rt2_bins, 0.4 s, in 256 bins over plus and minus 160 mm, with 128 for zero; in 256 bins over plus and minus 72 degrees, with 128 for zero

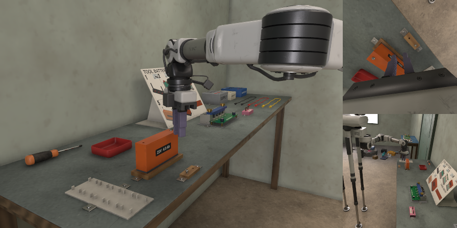R 685 140 111, 0 0 -100, -85 52 0, 18. Base. Camera 318 763 323, 52 -82 -22, -85 -53 -1

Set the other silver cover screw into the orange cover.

0 109 143 117 128 128 202 214 128 128 128
